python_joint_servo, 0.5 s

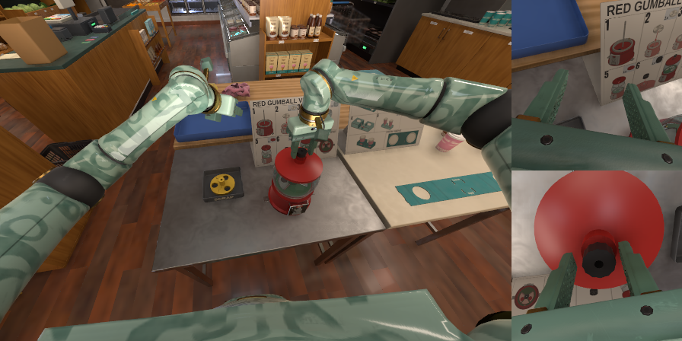R joints 96 37 -94 94 -123 106 14, 499 -182 259, 0 -1 -100, -17 98 -1, 46. L joints 69 19 -56 91 61 -84 -122, 637 37 332, 70 -32 -64, -42 -91 1, 60. Torso joints 382. Base. Camera 128 -6 634, 64 -5 -77, -8 -100 0
right.servo_j([1.669, 0.644, -1.632, 1.641, -2.153, 1.844, 0.239])
right.gripper.move(0.046)
left.servo_j([1.206, 0.339, -0.978, 1.595, 1.063, -1.463, -2.131])
left.gripper.move(0.060)
torso.move(0.382)
base.move(0.000, 0.000, 0.000)

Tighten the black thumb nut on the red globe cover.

right.servo_j([1.767, 0.633, -1.769, 1.639, -2.025, 1.731, -0.859])
